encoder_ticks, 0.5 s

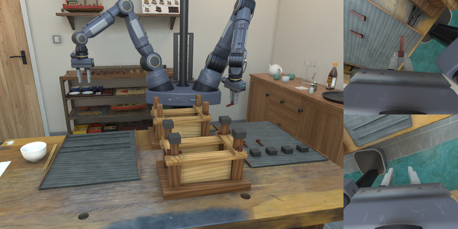R joints 58 6 2 99 -13 59 -51, 248 -553 281, 0 0 -100, -1 -100 0, 40. L joints 2 18 -7 128 -33 44 -36, 307 269 184, -14 6 -99, -81 -58 8, 15. Torso joints 568. Base. Camera 1590 -26 562, -94 -3 -34, -3 100 0
2708,2114,2069,3172,1903,2719,1469,40,2067,2254,1971,3504,1678,2548,1640,15,568,0,0,2048

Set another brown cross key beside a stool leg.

2708,2114,2069,3172,1903,2720,1469,40,1933,2210,2090,3616,1667,2495,1659,0,568,0,0,2048
